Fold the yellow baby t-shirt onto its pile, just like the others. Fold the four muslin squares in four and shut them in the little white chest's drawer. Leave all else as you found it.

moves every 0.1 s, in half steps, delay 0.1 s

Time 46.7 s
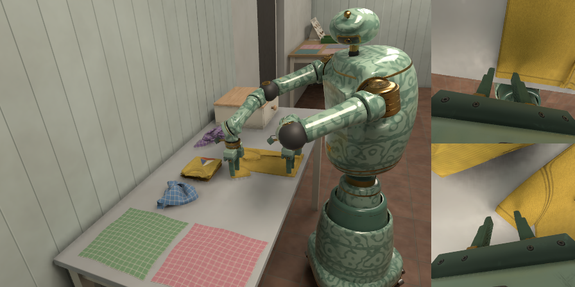C525 R504685566500600500544500590042e551610618 L563685559500600500544500590034e552610491

R502498499
hold
hold
R498506501500500500495 L501506498500500500497
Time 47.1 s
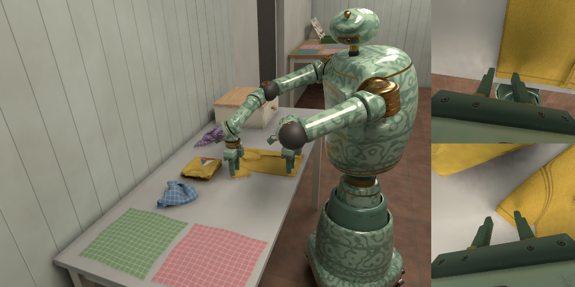C525 R504685566500600500543500590042e551610618 L563685559500600500544500590034e552610491

R496518499502500499500 L500518494502500499500
R495528497504500499496 L502526491
R495530495504500499500 L502528491504500499500
R495524497504500499500 L503524495504500499500
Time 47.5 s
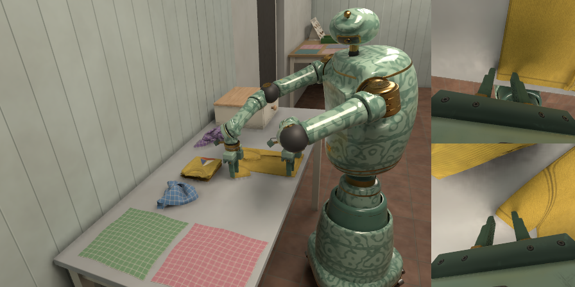C525 R503690566501600502544498590033e552613612 L564690558501600501544498590031e553614488

R498514501 L502514499
R501510502 L500506500
R500508500 L500506500
R500506500
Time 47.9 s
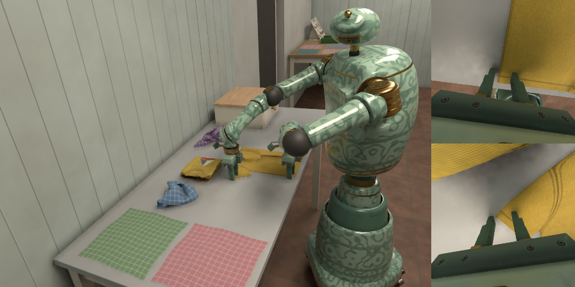C525 R502691566502600503544496590033e553614609 L564692558501600503544497590031e554615488

R500504500 L500504500
hold
hold
R501504502498500501495 L500502500498500501494
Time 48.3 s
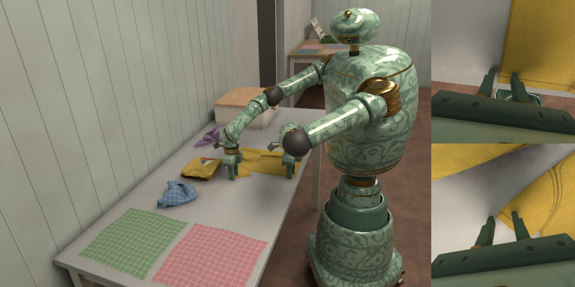C525 R502691566502600504544496590033e553614609 L564692558501600503544497590031e554615487

R501504504 L502502501
R502504506498500501493 L503504503500500500490
R502504508 L504504505
R504504505500500500495 L503502503500500500495
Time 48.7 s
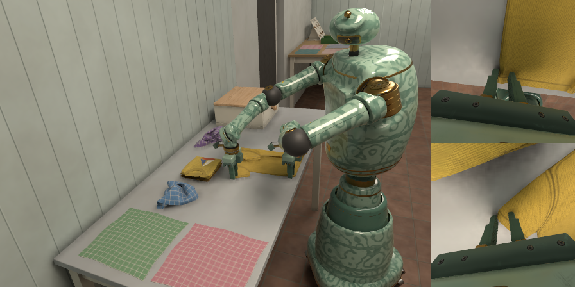C525 R502691566501600503544497590022e553614611 L564692558501600503544497590020e554615488

R504504507 L504504505
R504504507500500500494 L504504505498500501495
R504504507 L504504505
R502504508500500500497 L503504503500500500497
